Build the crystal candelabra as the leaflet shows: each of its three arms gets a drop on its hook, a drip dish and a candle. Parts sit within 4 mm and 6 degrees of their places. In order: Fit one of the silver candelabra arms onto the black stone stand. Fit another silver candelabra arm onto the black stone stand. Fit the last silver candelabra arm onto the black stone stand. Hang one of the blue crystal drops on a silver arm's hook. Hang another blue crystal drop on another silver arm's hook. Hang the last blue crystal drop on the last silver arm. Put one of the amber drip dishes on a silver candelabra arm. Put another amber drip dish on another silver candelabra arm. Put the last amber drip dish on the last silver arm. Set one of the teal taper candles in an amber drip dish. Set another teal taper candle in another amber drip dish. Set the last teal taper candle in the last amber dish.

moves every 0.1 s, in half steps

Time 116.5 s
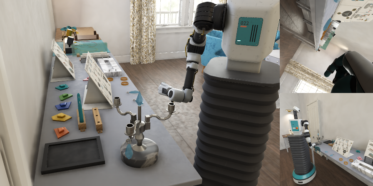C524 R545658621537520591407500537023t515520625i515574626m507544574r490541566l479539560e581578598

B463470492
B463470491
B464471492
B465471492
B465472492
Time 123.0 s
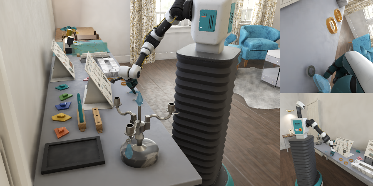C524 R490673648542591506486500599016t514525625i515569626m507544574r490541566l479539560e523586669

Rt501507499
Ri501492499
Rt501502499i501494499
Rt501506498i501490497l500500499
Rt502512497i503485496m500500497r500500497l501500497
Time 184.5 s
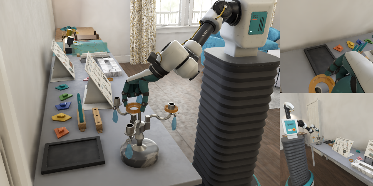C524 R494596439480594472416499555038t514506625i515573626m506545563r490542556l478542551e551576511

hold
hold
hold
hold
R488508511
R475524514499502501500
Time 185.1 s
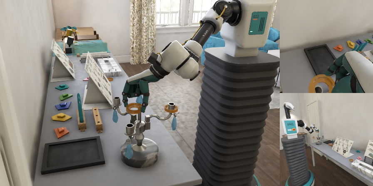C524 R494596439480594472416499555038t514506625i515573626m506545563r490542556l478542551e551576512

R474544516
R484554512
R497556508499500499500
R504548504
R506526503
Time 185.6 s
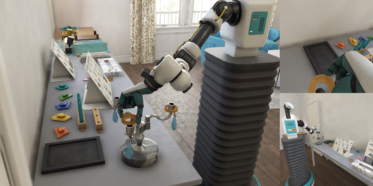C524 R490609441480594472417499556038t514506625i515573626m506545563r490542556l478542551e550579515

R504508502t502516499
hold
hold
hold
R501498504
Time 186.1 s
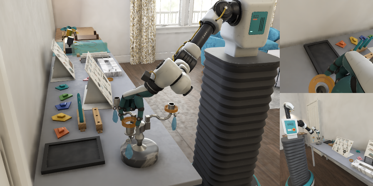C524 R490611441480594472417499555038t515506625i515573626m506545563r490542556l478542551e550580516

R503502503
R503504503
R503504503
R503504503
R503506503
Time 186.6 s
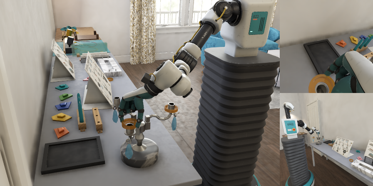C524 R490613441480594472417499555038t515506625i515573626m506545563r490542556l478542551e550580516

R503506503
R503504503
hold
hold
hold
R503506503500500497500
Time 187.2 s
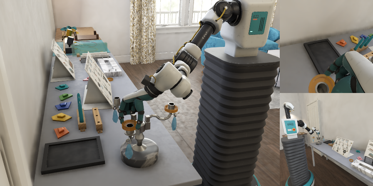C524 R490614441480594472417499555038t515506625i515573626m506545563r490542556l478542551e551581516

R503514503
R503520503
R503516503
R503512503
R501506504t500512500i501489498
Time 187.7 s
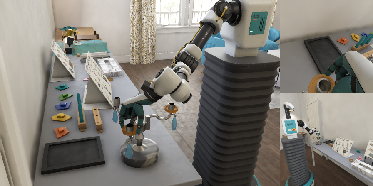C524 R490619441481594472417500555038t515506625i515573626m506545563r490542556l478542551e552582516

R501502504t500504500i500496499
Rt500499500i500501500
Rt500497500i500503500
Rt500495500i500505500
Rt500492500i500516500m500499505r500500503l500499504
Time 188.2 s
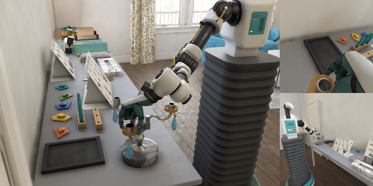C524 R490620441481594472417500555045t515502625i515578626m506545563r490542556l478542551e552582516

Rt500497500i500513500m500500506r500499504l500499503
Rt500503500i500508500m500500506r500498507l501498506
Rt500507500m500500506r500499504l500500503
Rm500499505r500500504l500501503
Rt500503500r500500502l500500502
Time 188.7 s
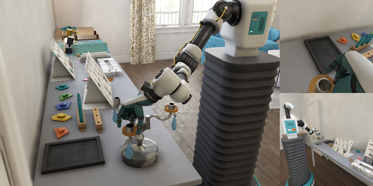C524 R490620441481594472417500555047t515504624i515589626m506543573r490541563l478541557e552582516

Ri500499500m500500502r500500502l500500502
Rr500500502
Rr500500502l501500501
Rr500499501l501499501
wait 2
R503466503t500499500i500501500
R504436502
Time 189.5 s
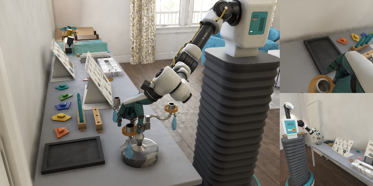C524 R490619441481594472417500555046t515505624i515588626m506544574r490540566l479539559e552582516

R512408495499500499500
R520408490
R509420498
R491444511
R485470513501500501500
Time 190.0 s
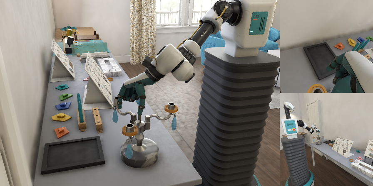C524 R491599441482594471417501556047t515504625i515589626m506544574r490540566l479539559e548576514

R492486510
hold
hold
hold
B500499498
B499497493
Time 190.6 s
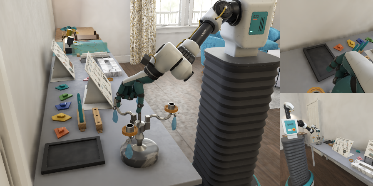C524 R490598441481594472417500556047t515504625i515589626m506544574r490540566l479539559e547576514

B497493484
B496490475
B494486467
B493483459
B491479451
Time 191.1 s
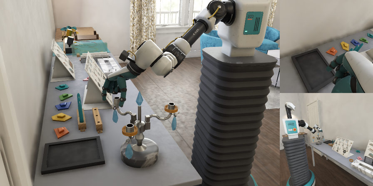C524 R472598457479594474423500563047t515504625i515589626m506544574r490540566l479539559e536576525

B490477444
B489474437
B488472432
B486469426
B485468422
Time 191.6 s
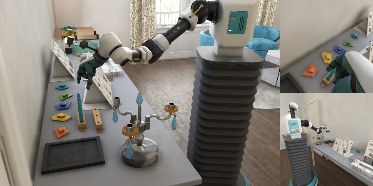C524 R435598502474594479439500579047t515504625i515589626m506544574r490540566l479539559e513576554

B485466418
B484465414
B483464413
B483464412
B483464412
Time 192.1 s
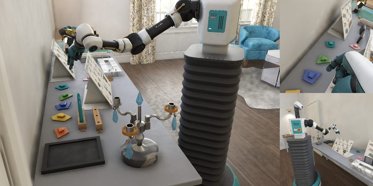C524 R404598573469594488465500594047t515504625i515589626m506544574r490540566l479539559e493576599

B484465413
B484465414
B484466417
B485467420
B486469424
